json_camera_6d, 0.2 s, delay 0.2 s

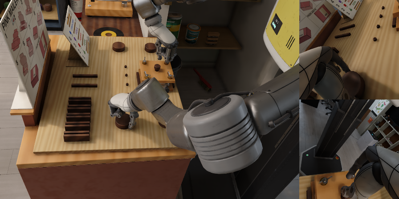R 58 -165 1069, -12 72 69, 82 46 -35, 10, tips 16 32 134, 17 69 135, 7 48 80, -11 44 72. L -93 69 935, -11 72 69, 78 49 -39, 37, tips 12 -11 134, 19 -80 135, 7 -49 67, -11 -46 60. Base. Camera 735, 11 -72 -69
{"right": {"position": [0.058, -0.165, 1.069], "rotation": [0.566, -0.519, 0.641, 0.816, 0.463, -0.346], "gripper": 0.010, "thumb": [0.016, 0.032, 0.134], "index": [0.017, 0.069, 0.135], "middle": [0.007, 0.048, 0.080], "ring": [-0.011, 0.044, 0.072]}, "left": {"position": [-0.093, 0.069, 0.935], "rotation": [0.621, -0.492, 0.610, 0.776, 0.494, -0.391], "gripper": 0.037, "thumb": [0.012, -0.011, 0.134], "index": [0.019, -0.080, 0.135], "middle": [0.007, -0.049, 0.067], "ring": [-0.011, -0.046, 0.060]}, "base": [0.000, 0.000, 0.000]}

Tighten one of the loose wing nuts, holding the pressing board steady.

{"right": {"position": [0.084, -0.133, 1.035], "rotation": [0.128, -0.677, 0.725, 0.986, 0.166, -0.020], "gripper": 0.010, "thumb": [0.016, 0.032, 0.134], "index": [0.017, 0.068, 0.136], "middle": [0.007, 0.047, 0.079], "ring": [-0.011, 0.043, 0.072]}, "left": {"position": [-0.094, 0.073, 0.937], "rotation": [0.616, -0.496, 0.612, 0.780, 0.491, -0.387], "gripper": 0.022, "thumb": [0.013, -0.040, 0.130], "index": [0.020, -0.056, 0.129], "middle": [0.007, -0.048, 0.067], "ring": [-0.011, -0.046, 0.060]}, "base": [0.000, 0.000, 0.000]}
